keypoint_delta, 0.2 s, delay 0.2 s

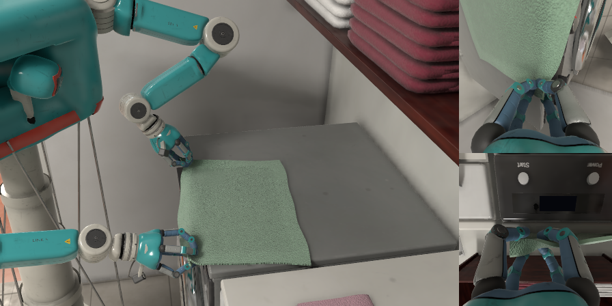R -76 766 839, 95 26 16, 6 -68 73, 19, tips 0 -21 120, 12 0 118, 0 11 118, -10 0 118. L -115 739 1175, 58 81 10, -45 42 -79, 3, tips 0 7 123, 3 0 123, 0 -9 125, -12 0 126. Camera 1619, 0 52 86, 100 0 0

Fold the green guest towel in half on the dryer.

R499494495499505496499497504t500498501i503500503m500503503r495500504 L500500500502498503498502496t500489493i483500489m500522486r526500485
